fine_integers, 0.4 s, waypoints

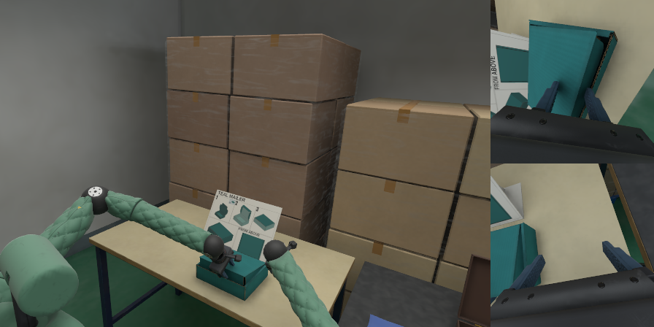R 655 -585 153, 54 -19 -82, -34 -94 -1, 110. L 704 -335 100, 53 -18 -83, -78 27 -56, 50. Base. Camera -418 -616 926, 94 19 -28, 21 -98 5
65504,-58450,15271,28632,-5149,9068,10977,70418,-33537,10007,-15740,22172,-6756,4998,0,0,0

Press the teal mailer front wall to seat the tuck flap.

65520,-58444,15238,28620,-5154,9078,10977,68794,-32960,9900,-17051,24028,-3562,7543,5,2,0
